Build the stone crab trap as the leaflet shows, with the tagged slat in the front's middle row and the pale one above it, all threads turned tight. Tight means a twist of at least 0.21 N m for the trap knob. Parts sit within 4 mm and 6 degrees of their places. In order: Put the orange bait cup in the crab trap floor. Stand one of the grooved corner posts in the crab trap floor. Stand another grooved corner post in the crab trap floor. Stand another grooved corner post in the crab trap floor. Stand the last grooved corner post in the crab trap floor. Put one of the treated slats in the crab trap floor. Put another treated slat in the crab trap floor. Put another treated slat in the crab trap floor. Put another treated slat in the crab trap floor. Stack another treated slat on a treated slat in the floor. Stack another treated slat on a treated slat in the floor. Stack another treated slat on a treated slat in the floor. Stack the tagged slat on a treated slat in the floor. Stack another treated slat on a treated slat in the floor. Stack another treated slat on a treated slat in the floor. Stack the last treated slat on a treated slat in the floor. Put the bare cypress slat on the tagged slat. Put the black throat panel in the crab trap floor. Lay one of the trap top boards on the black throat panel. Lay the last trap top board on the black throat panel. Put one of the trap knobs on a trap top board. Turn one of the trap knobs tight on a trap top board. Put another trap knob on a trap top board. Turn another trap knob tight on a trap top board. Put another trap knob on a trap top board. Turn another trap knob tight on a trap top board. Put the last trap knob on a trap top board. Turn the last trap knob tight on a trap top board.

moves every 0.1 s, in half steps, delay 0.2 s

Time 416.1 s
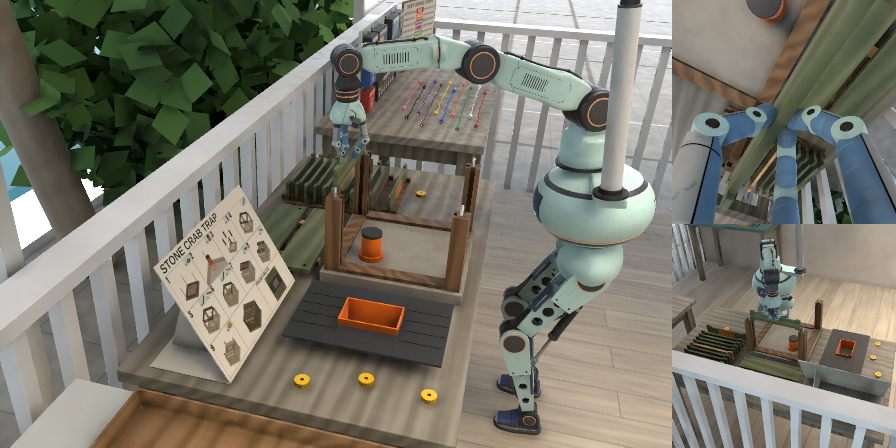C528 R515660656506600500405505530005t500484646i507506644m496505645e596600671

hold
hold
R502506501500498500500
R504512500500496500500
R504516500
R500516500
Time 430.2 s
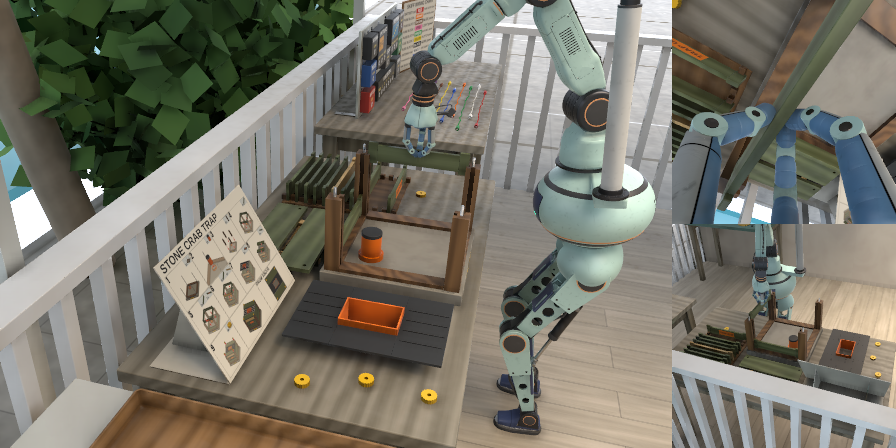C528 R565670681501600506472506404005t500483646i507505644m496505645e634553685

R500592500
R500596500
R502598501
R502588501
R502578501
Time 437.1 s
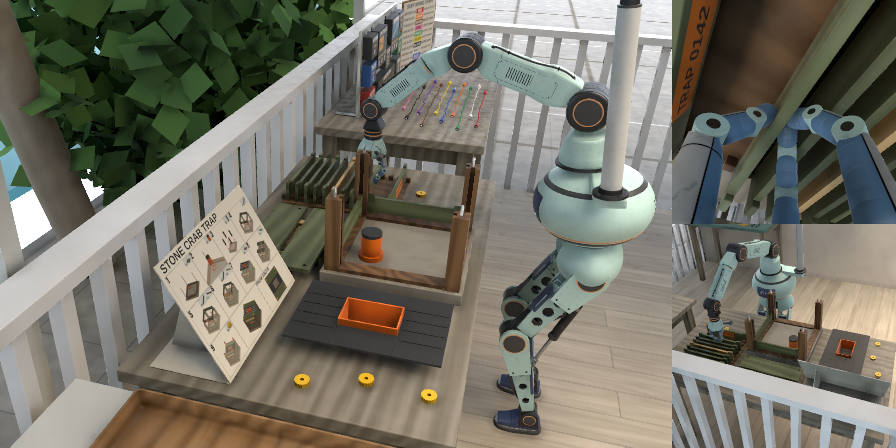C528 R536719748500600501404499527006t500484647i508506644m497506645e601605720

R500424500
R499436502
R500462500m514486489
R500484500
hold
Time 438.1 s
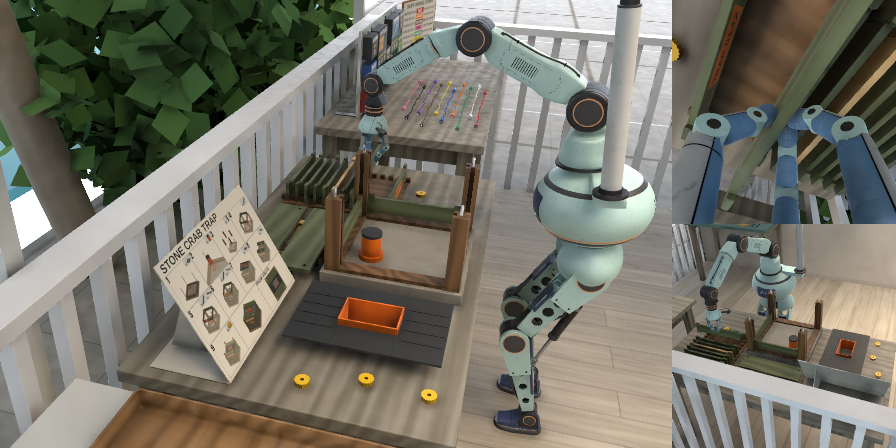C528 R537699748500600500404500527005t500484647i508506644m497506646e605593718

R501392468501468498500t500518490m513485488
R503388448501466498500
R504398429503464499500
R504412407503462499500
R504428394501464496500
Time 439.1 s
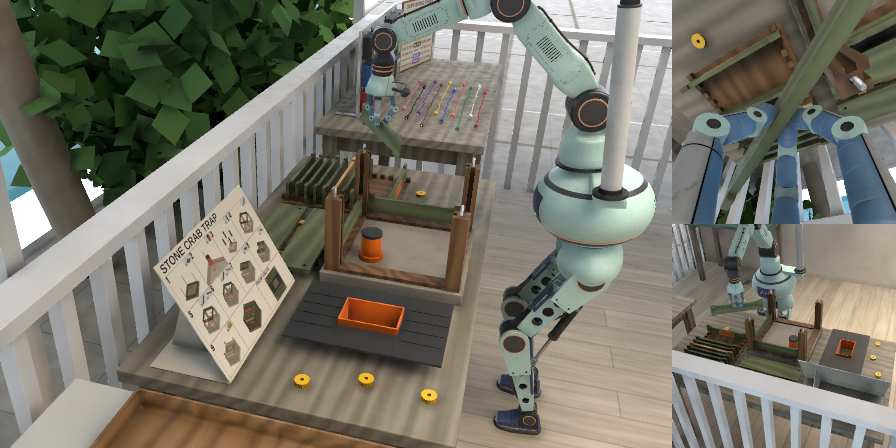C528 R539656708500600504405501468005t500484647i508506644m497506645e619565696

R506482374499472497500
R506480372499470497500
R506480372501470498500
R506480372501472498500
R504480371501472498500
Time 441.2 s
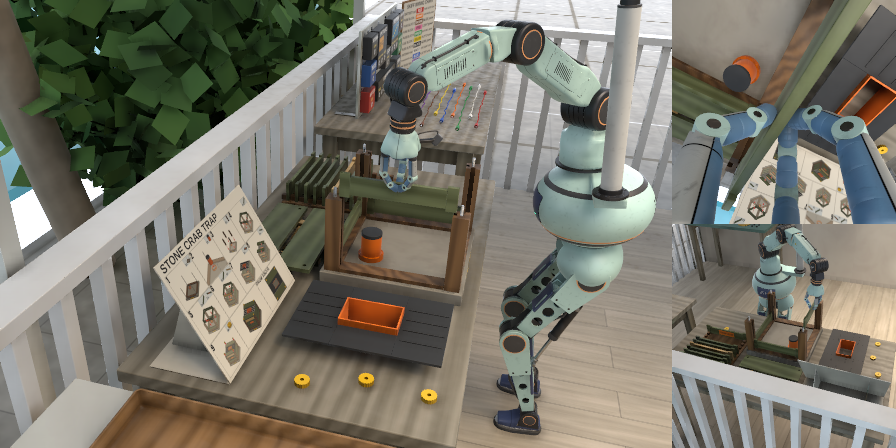C528 R544660604501600508470508405005t500484647i508506644m497506645e614582646

R502514501
R501518503500498500500
R501516503
R500508500
hold
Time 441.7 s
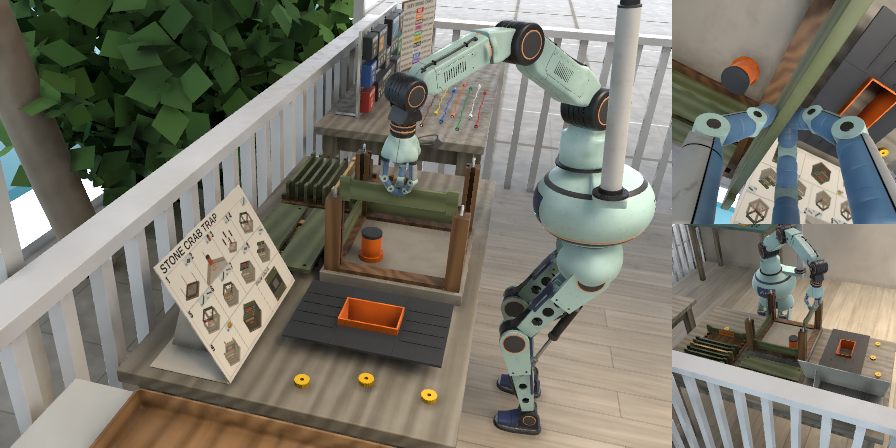C528 R544663604500600508471508405005t500484647i508506644m497506645e614582646

R500500500
hold
R500504500m515486487
R500520500499500502500
R502540501
R500556500497502501500
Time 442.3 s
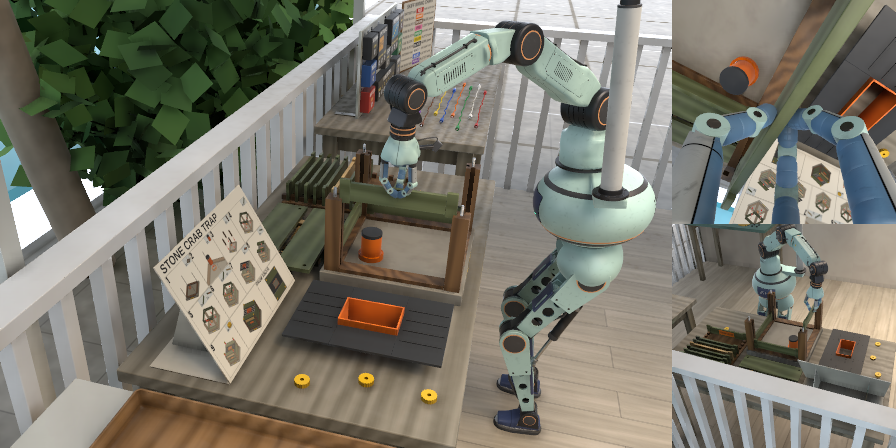C528 R544664604500600508471507405005t500484647i508506644m497506645e614582646

R500572500
R499586502
R499592502
R500596500
R502598501
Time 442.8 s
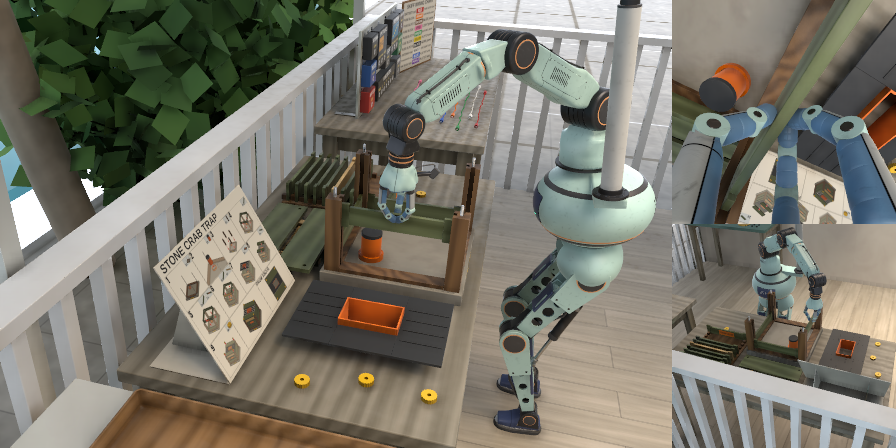C528 R544684604500600507470506405005t500484647i508506644m497506645e611587645

R502590501
R500576500
R500556500
R502534501t500513493i489493493m511490491
R502514501t500505498i496497498m504496497
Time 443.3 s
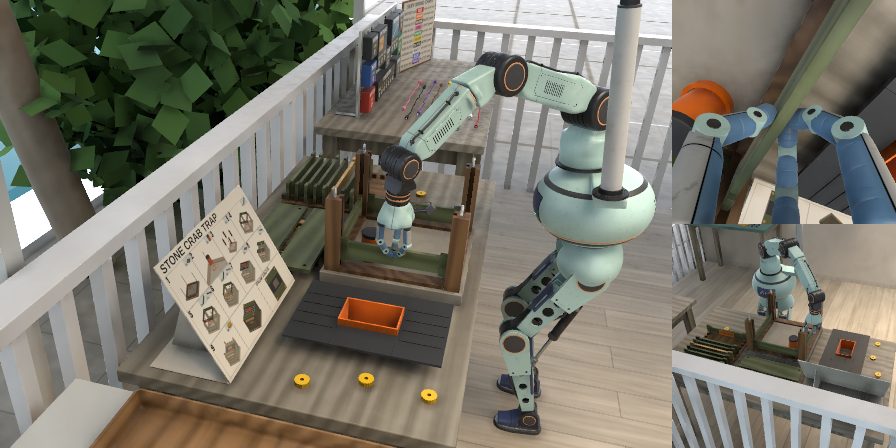C528 R544708604500600507470506405005t500484647i508506644m497506645e606600642

Rt500499500i501500500m499500500
Rt500497500i503501500m497501500
Rt500495500i504502500m496502500
R500500500t500495500i505502501m488504500
Rt500497500i506502502m486504501
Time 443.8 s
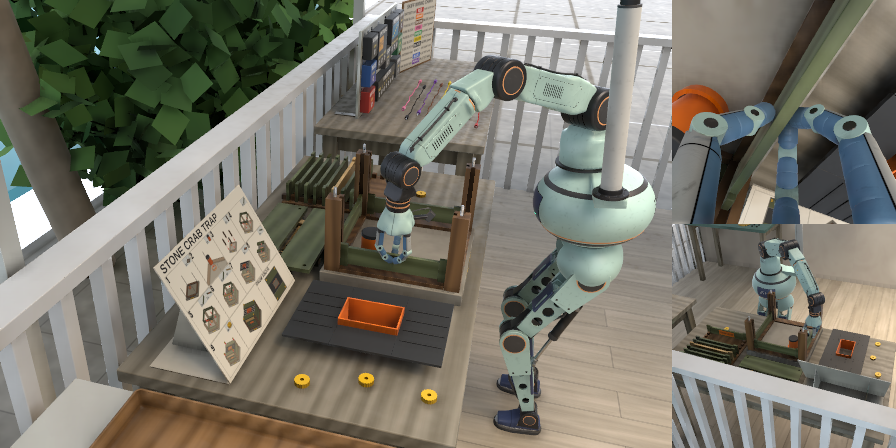C528 R544711604499600506470506405010t500482647i510507644m495507646e605603642

Rt500501500m490502501
Ri503501501m496500501
hold
hold
R500472500i501500500
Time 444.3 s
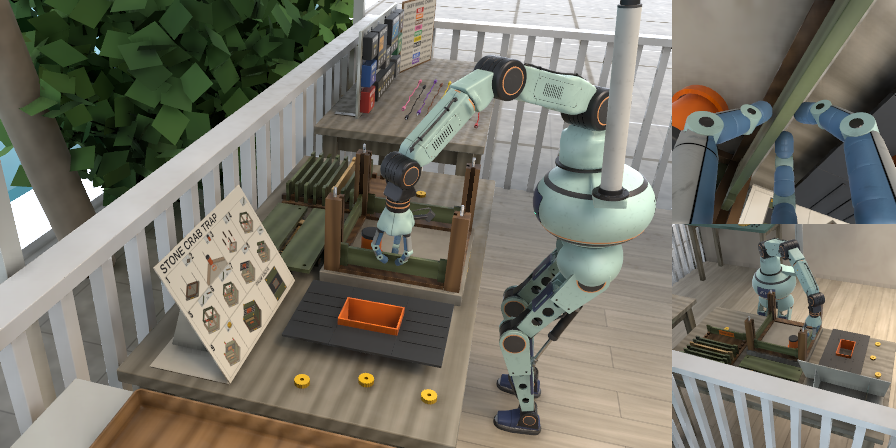C528 R544711604500600507470506405024t500480647i516510646m482510646e605603642

R500442500
R500412500500508500500
R499392502500518500500
R495378507499522502500
R492374516499524502500
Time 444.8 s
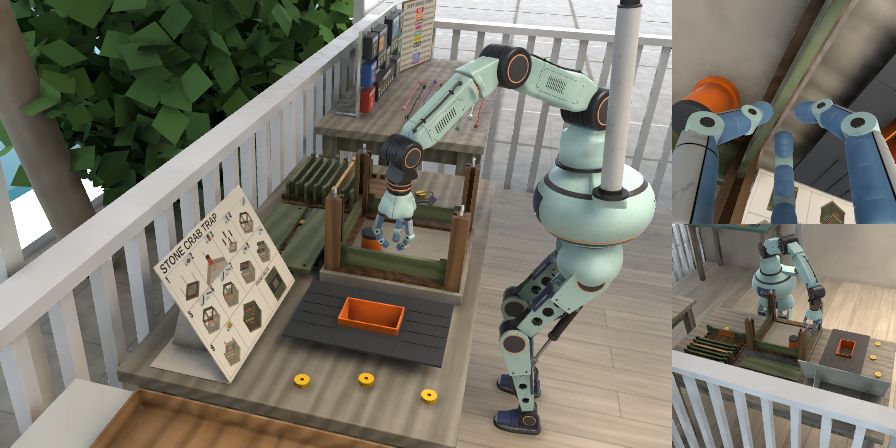C528 R544696604499600506466506406024t500480647i517510646m483510647e608596643

R485380533500526500500
R480388548500528500500
R470402568498530499500
R463420586497530501500
R456444603499530502500
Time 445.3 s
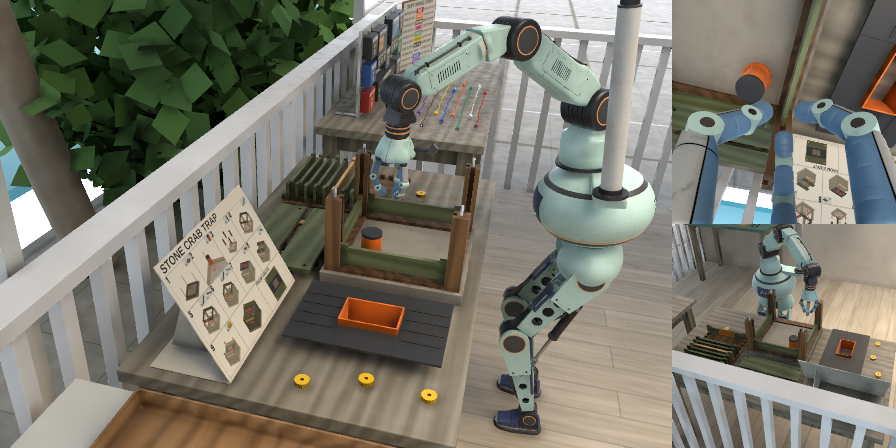C528 R540663613499600505444504417024t500480647i517510646m483510647e613580651

R451464610500528500500
R452484614500524500500
R453496617500522500500
R456500620499524502500
R462502621501524503500
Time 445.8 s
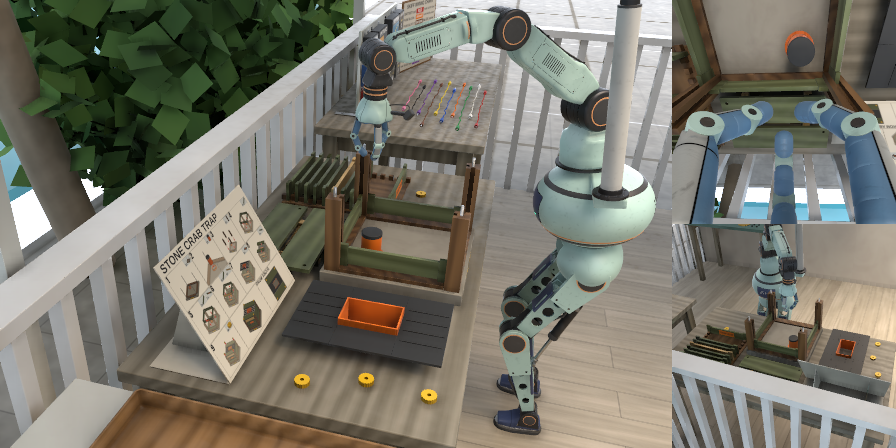C528 R528652642500600504424502435024t500480647i517510646m483510647e611577665

R470504623501522503500
R478504624500522500500
R485504627500522500500
R492504626499522502500
R498504628499524502500
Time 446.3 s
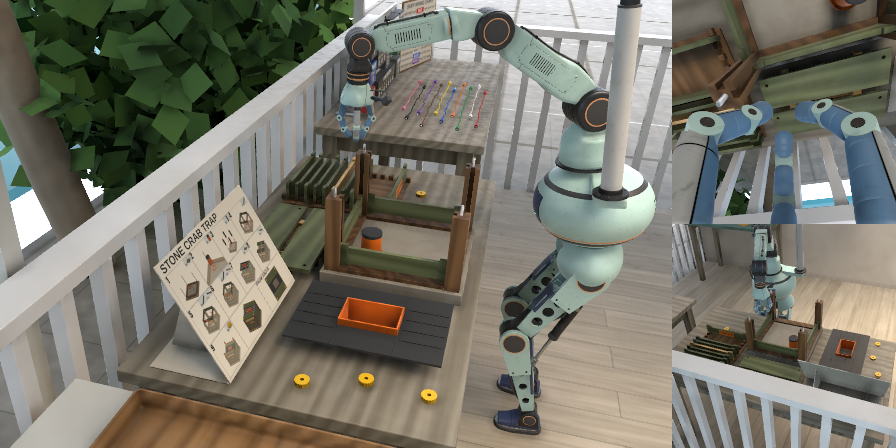C528 R519653676500600503412501453024t500480647i517510646m483510647e606581680

R507504627500524500500
R515506628500522500500
R519508623500522500500
R522518620500524500500
R523532618499526502500
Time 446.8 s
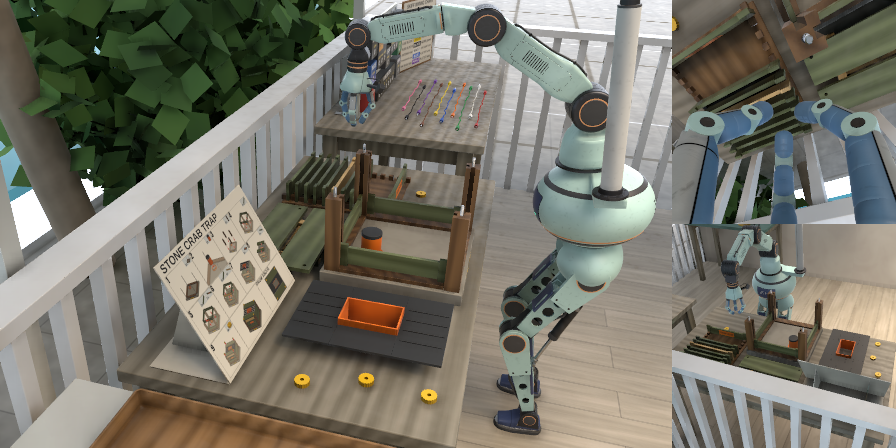C528 R521654712500600502404500473024t500480647i517510646m483510647e606581696

R523552612499528502500
R522568598500528500500
R518592582500528500500
R513606561500528500500
R510618542500528500500
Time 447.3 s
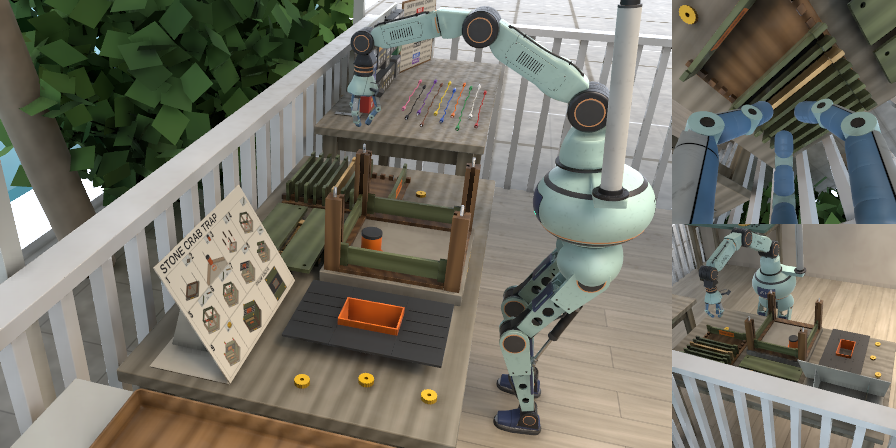C528 R527668742500600500400500499024t500480647i517510646m483510647e607586711

R505622526502526501500
R504624512502524501500
R501616503499520502500
R500590500499512502500
R500564500
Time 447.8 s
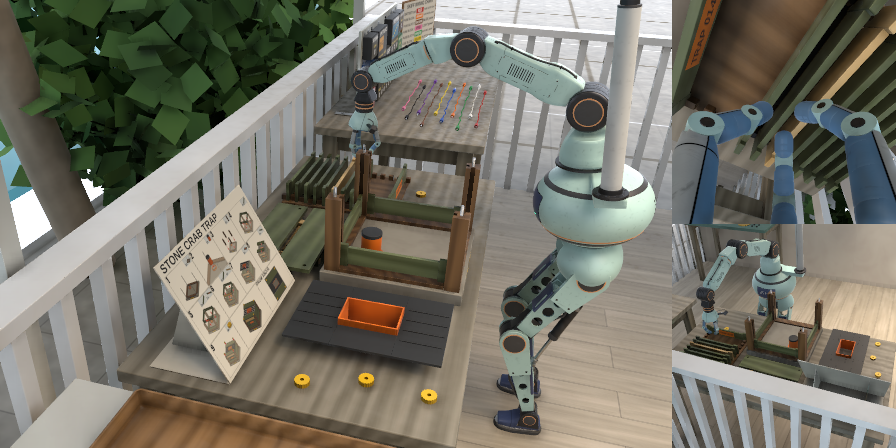C528 R529700750500600500403500523024t500480647i517510646m483510647e602601719

R500530500502502501500
R501510498
hold
hold
R501510498
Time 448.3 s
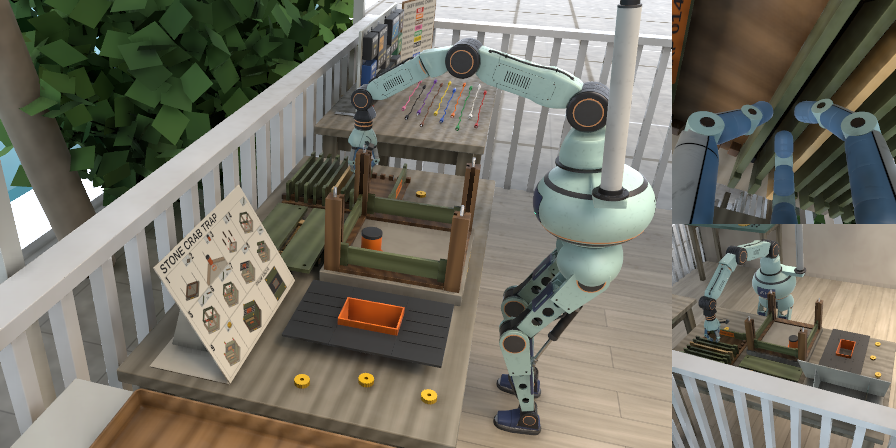C528 R529712750500600500404500527024t500480647i517510646m483510647e600610720

R501520498
R501524498
R500522500
R500522500
R500518500
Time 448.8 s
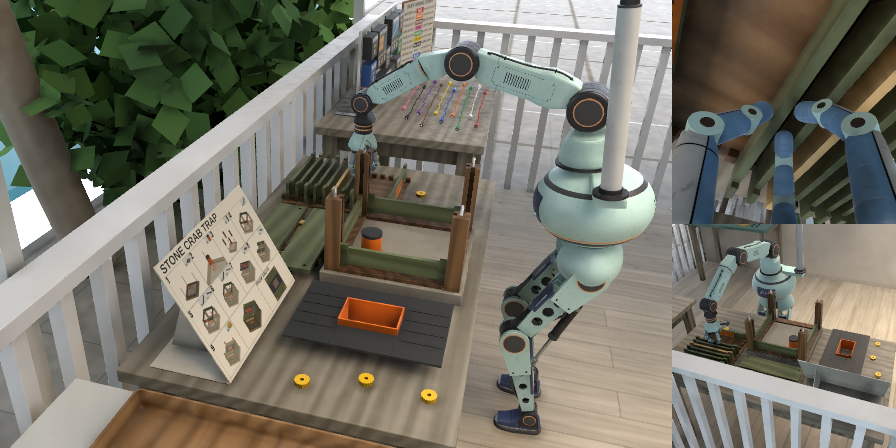C528 R529716750500600500404500527024t500480647i517510646m483510647e599611720

R500512500
hold
hold
Rt500506500i496498500m504498500
hold
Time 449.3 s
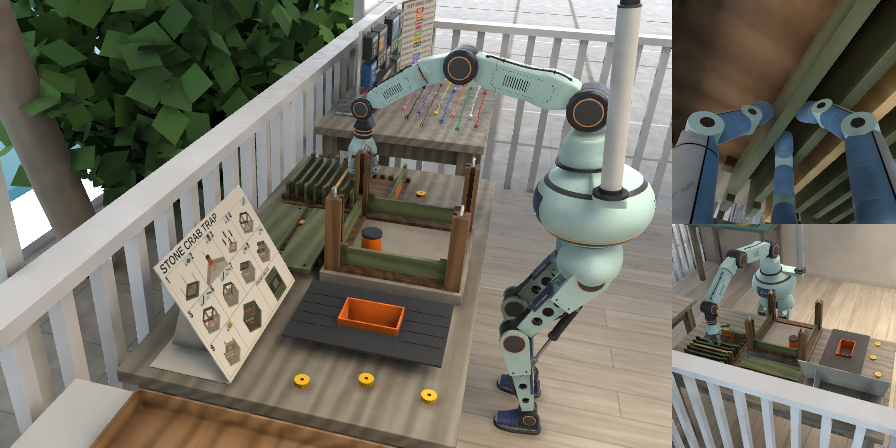C528 R529719750500600500404500527024t500480647i517510646m483510647e599614720

Rt500506500m505498500
Rt500501500i501500500m505497500
Rt500500499i501500500m505496500
Rm505496499
Rm506495499
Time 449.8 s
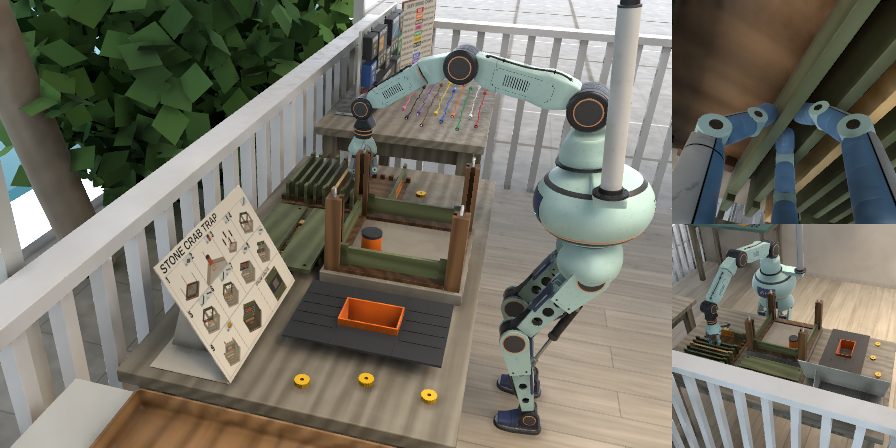C528 R529719750500600500404500527017t500484648i515509647m487509647e599614720

Rm506495499
Rm506496499
Rt500504498i497498498m504496497
Rt500510495i489494494m511492492
Rt500516492i482490489m517488486
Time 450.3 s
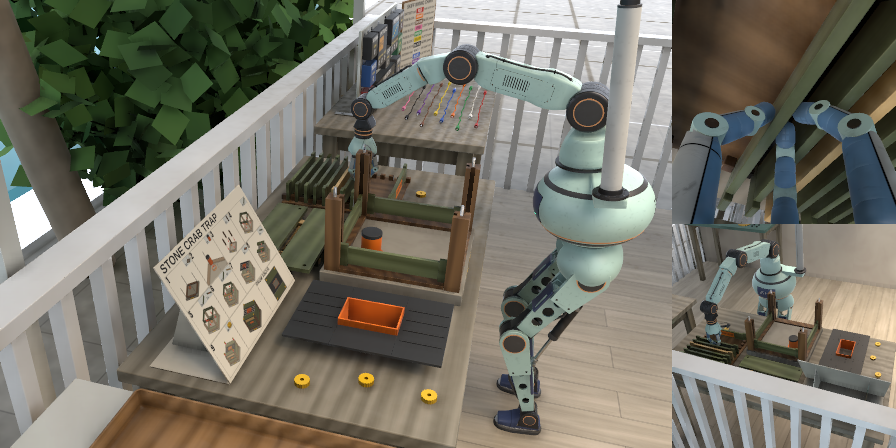C528 R529719750500600500404500527014t500482647i515509647m493506648e599614720

R500496500t500518491i483490490m518486486
R500480500t500517492m516487488
R500458500
R500434500
R500420500m515487487
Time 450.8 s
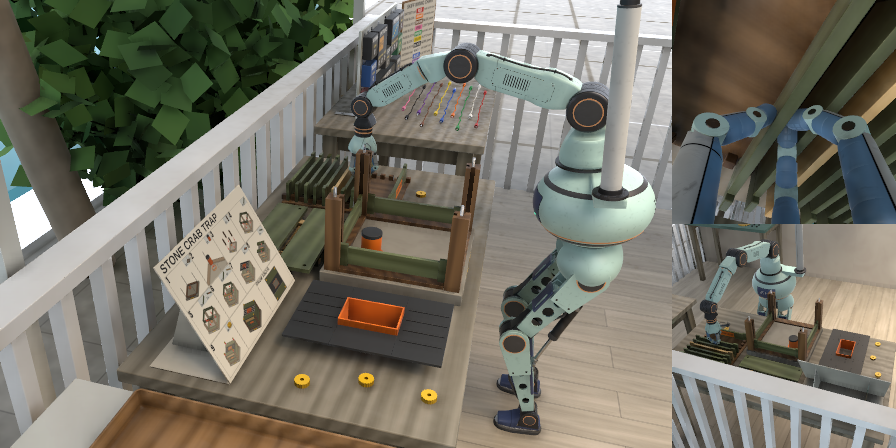C528 R529717750500600500404500527005t500484646i508506643m497506645e599613720

R500428500
R500448500
R500474500
hold
hold
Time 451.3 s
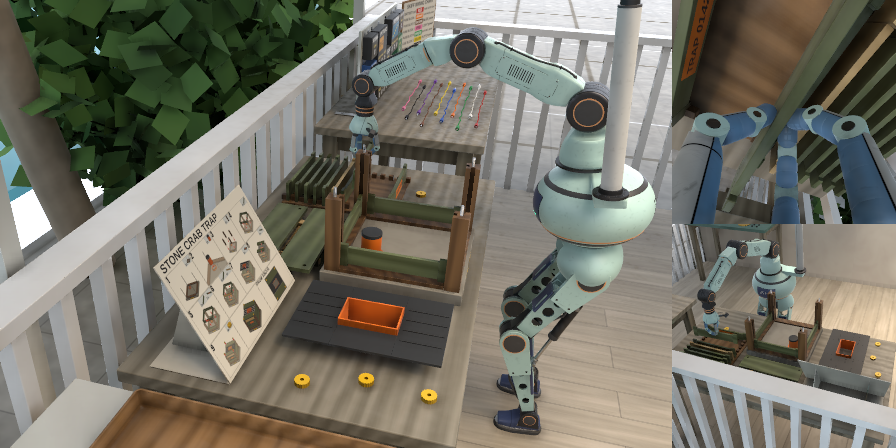C528 R529700750499600500404499527005t500484646i508506643m497506645e602602719

hold
R500470500
R500436500
R501404498
R500382494499502497500
R501370485
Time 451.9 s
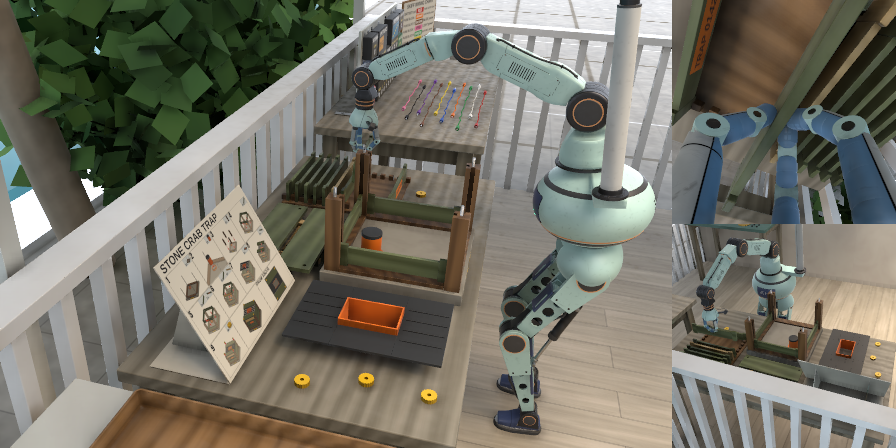C528 R529693750499600500404499527005t500484646i508506643m497506645e603598718

R504374474
R509380454499500497500
R512390434
R517416410500502496500
R521444390t500517491m514486488
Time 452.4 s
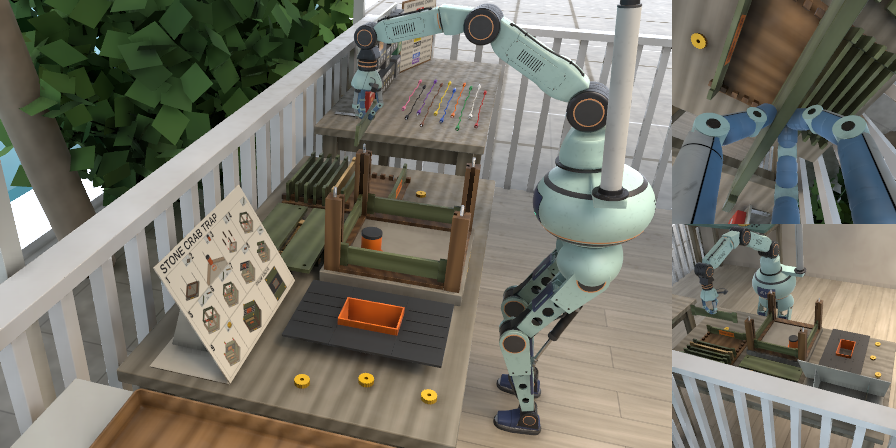C528 R530659743500600500404500528005t500484646i508506643m497506645e610582713

R526470377
R531488375
R538496373499500497500
R545500376
R555500380499502497500
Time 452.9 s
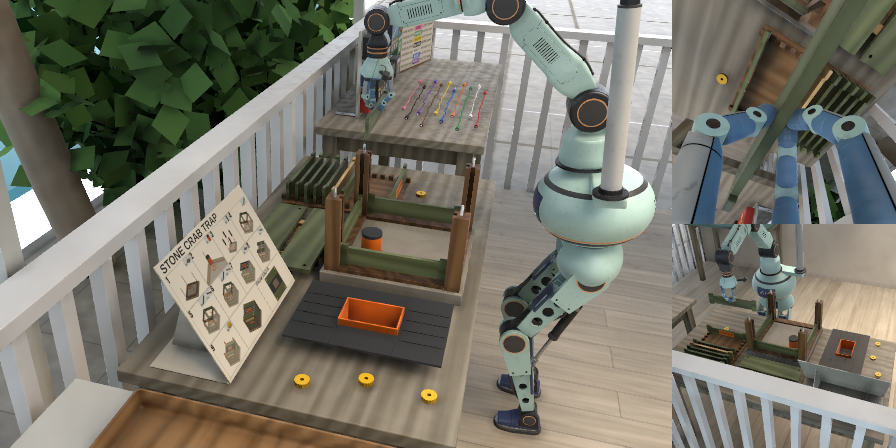C528 R536646714502600500404502529005t500484646i508506643m497506645e619566698

R562498382
R568498389
R574500391499500497500
R579500393
R582498399497500497500
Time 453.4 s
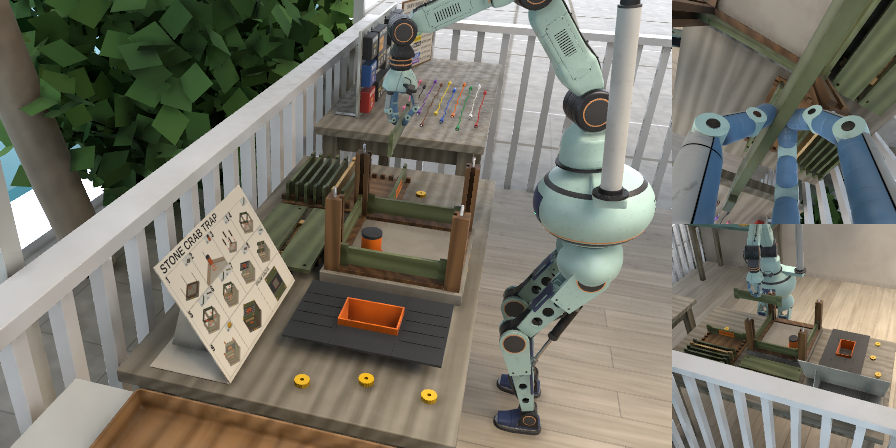C528 R552646681503600500405503530005t500484646i508506643m497506645e632554686

R586500400497502497500
R587504401
R587508401
R583516406499500497500
R571532420
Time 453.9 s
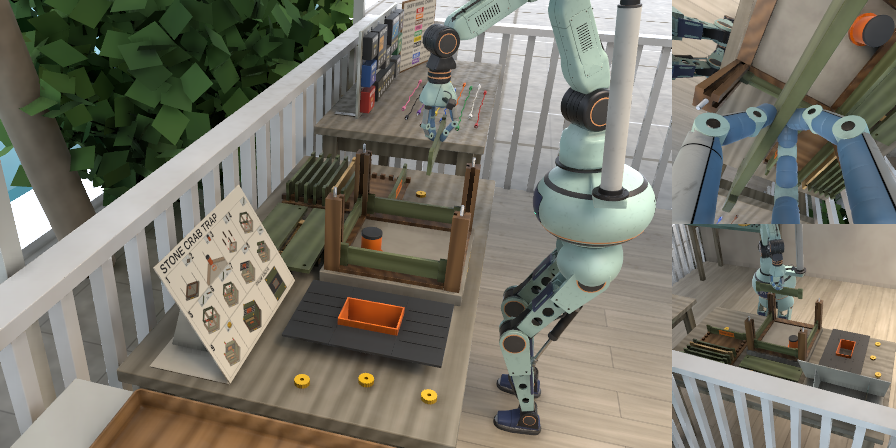C528 R575646653504600500405504530005t500484646i508506643m497506645e646547679

R555546435497502497500
R529552464m513486489
R509548488499500497500
R500528500
hold
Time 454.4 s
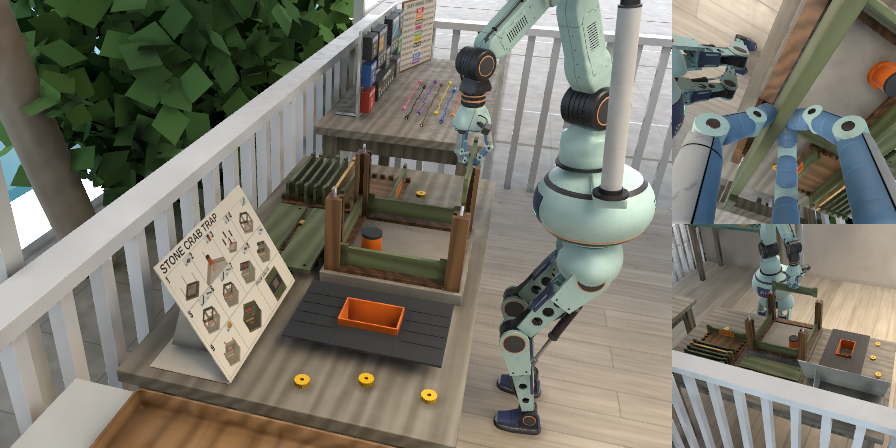C528 R592656634506600499405506531005t500484646i508506643m497506645e649546674

hold
R500498500
R500500500
R500506500
R500512500
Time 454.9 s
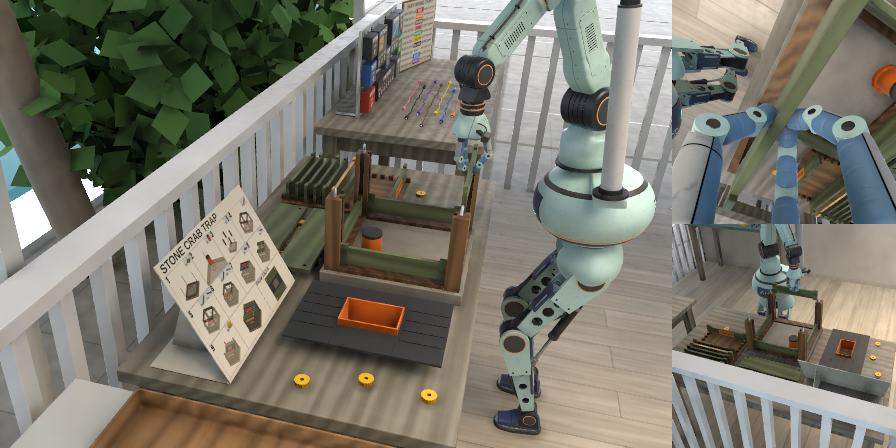C528 R593659634506600499405506531005t500484646i508506643m497506645e647547673

R500518500
R500518500
R500510500
hold
hold
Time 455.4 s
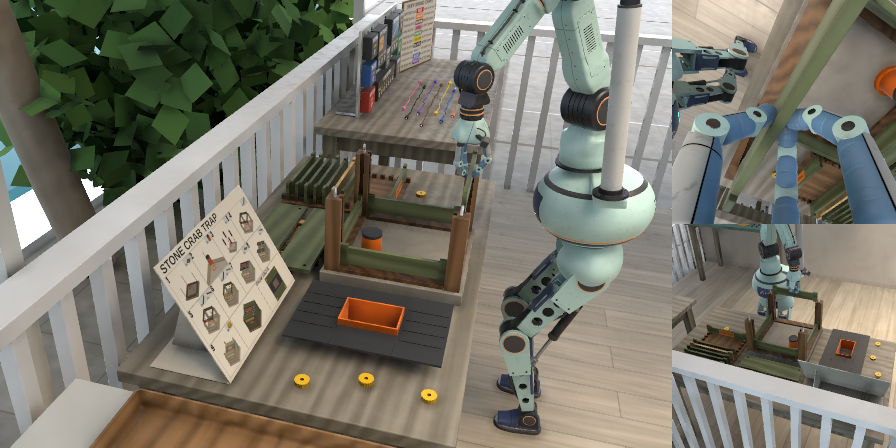C528 R592663633507600499405506531005t500484646i508506643m497506645e646548672

R500520500
R500544500
R500560500
R500572500
R500584500
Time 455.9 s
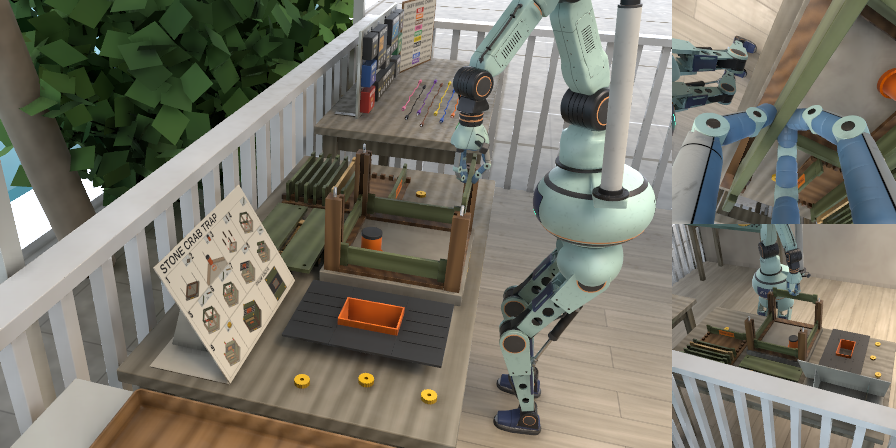C528 R592668634507600499405506531005t500484646i508506643m497506645e643549671

R502594501m512485489
R502598501
R500596500
R500590500
R502580501
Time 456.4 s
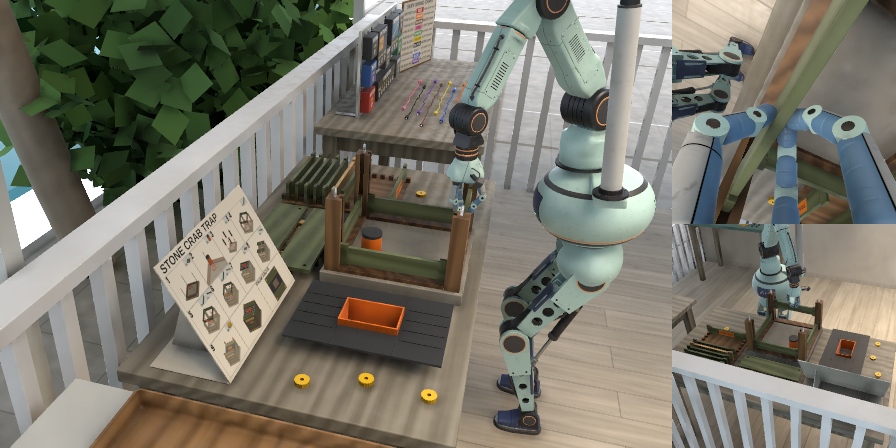C528 R592692633507600499405507531005t500484646i508506643m497506645e629559663

R500554500
R500532500t500513493i490494494m510490492
R500514500t500505498i497498498m503496498
Rt500499500i501500500m499500500
Rt500497500i503501500m497501500
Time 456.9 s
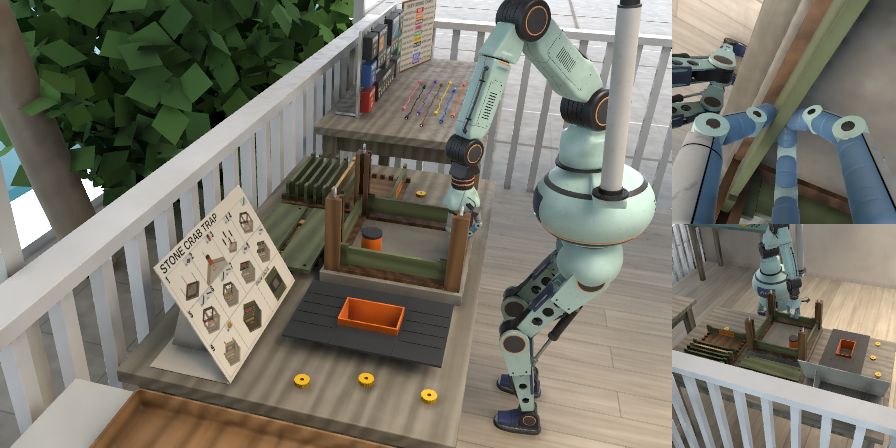C528 R592710633507600499405507531005t500484647i508506643m497506645e619570657

Rt500495500i504502500m496502500
Ri502501500
Rt500499500m497501500
Rt500501500
R500500500t500502500m499500500
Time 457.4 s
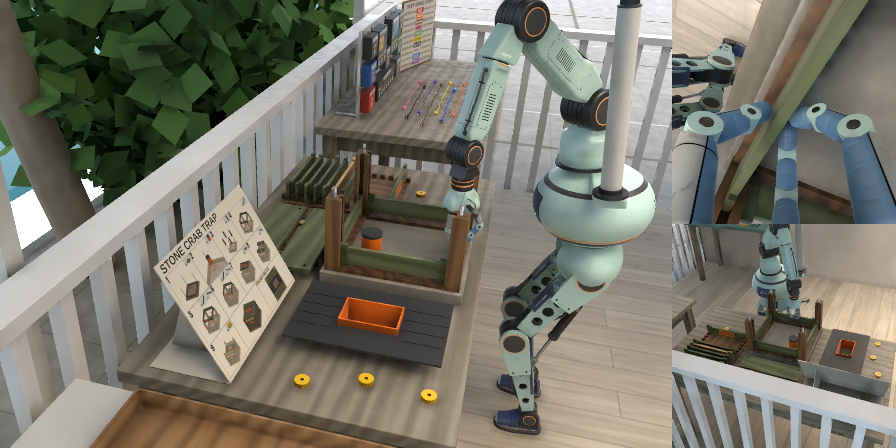C528 R592711633506600499405506531014t500479647i511508644m493508646e619571657

Rm497501500
Ri503501502m493502501
Ri504502502m492502501
Ri505502502
R500496500
R500474500i502501501
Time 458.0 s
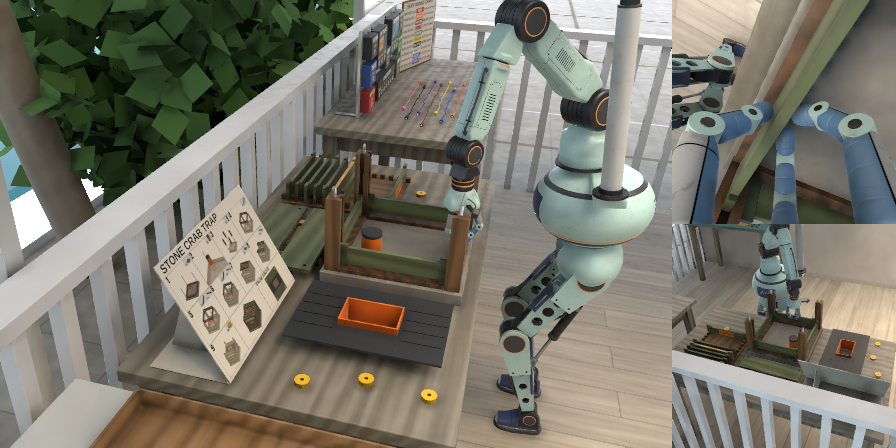C528 R592711633506600499405506531020t500480647i514509645m485510646e619571657

R500450500
R500442500
R502446501i501500500
R500468500
hold
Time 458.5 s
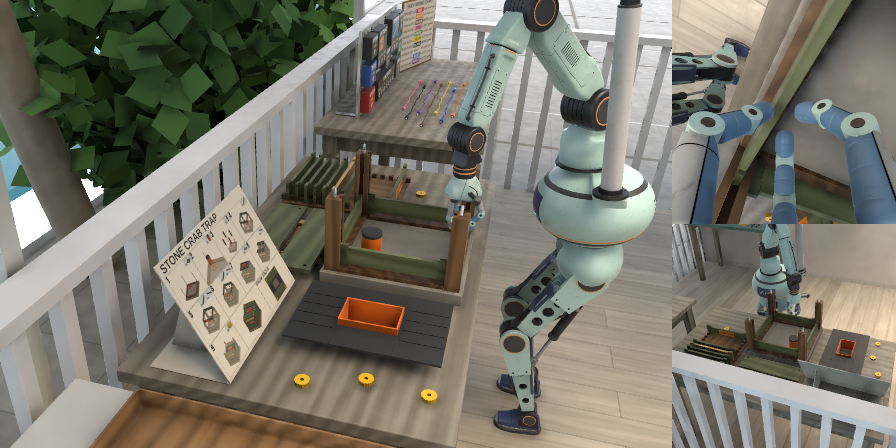C528 R592700633506600499405506531023t500480647i517510646m483510647e624565660

hold
hold
B501500500
B509498500
B523496500
B538493500
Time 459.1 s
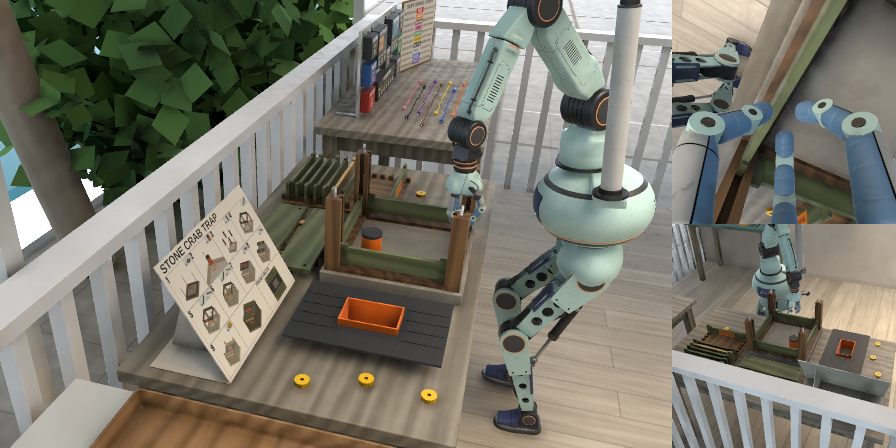C528 R592698633506600499405506531024t500480647i517510646m483510647e626562661

B548490500
B552489500
B548491500
B539493499
B525495499
